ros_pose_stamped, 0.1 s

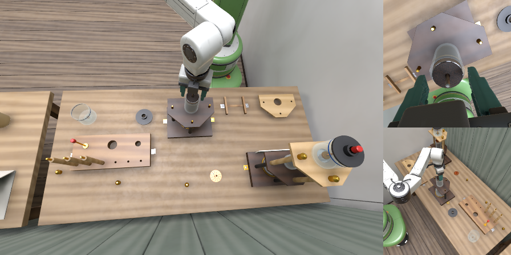R 703 -189 1001, 0 0 -100, -12 -99 0, 60. Base. Camera 1009 -209 1541, -31 4 -95, -7 100 7
pose: {position: {x: 0.7026, y: -0.1887, z: 1.0012}, orientation: {x: -0.998, y: 0.062, z: -0.001, w: 0.001}}
gripper: {position: 0.0597}
base: {forward: 0.0000, left: 0.0000, turn_left: 0.000}

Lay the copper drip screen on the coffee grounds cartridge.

pose: {position: {x: 0.7096, y: -0.1846, z: 1.0358}, orientation: {x: -0.998, y: 0.062, z: -0.001, w: 0.001}}
gripper: {position: 0.0337}
base: {forward: -0.0001, left: 0.0000, turn_left: 0.000}
